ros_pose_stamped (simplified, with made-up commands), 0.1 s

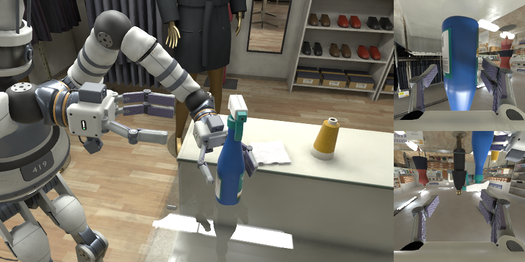R 507 43 254, 86 49 -11, -50 87 0, 87. L 591 163 80, 75 -59 -31, 62 79 1, 93. Camera 766 -275 507, -43 71 -56, 85 53 2
right_pose: {position: {x: 0.5073, y: 0.0427, z: 0.2539}, orientation: {x: -0.192, y: 0.719, z: 0.171, w: 0.646}}
right_gripper: {position: 0.0875}
left_pose: {position: {x: 0.5915, y: 0.1633, z: 0.0805}, orientation: {x: 0.265, y: 0.764, z: -0.190, w: 0.557}}
left_gripper: {position: 0.0926}

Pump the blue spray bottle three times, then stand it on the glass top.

right_pose: {position: {x: 0.5072, y: 0.0427, z: 0.2541}, orientation: {x: -0.192, y: 0.719, z: 0.171, w: 0.646}}
left_pose: {position: {x: 0.5915, y: 0.1633, z: 0.0807}, orientation: {x: 0.265, y: 0.763, z: -0.190, w: 0.557}}
